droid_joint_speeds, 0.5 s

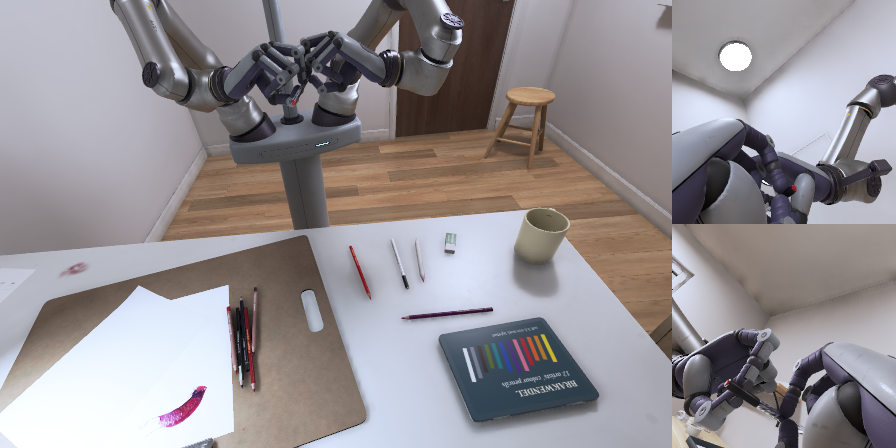R joints -2 31 97 112 56 -139, 588 -6 358, 51 74 -44, 34 30 89, 0, tips 16 41 113, 24 58 114, 6 32 79, -11 28 71. L joints -2 44 68 83 86 -105, 533 -6 359, -7 -91 -42, -9 42 -90, 0, tips 18 -41 113, 24 -58 113, 6 -32 79, -11 -28 70. Camera 1182 -85 542, -75 13 -64, 24 97 -9

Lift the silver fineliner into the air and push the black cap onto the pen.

[0.00, 0.00, 0.00, 0.00, 0.00, 0.00, 1.00, 0.004, 0.017, -0.012, 0.000, -0.013, -0.013, 0.000, 0.000, 0.000, 0.000, 0.000, 0.000, 0.00, 0.00, 0.00, 0.00, 0.00, 0.00, 1.00, 0.002, -0.014, -0.012, 0.000, 0.013, -0.012, 0.000, 0.000, 0.000, 0.000, 0.000, 0.000]
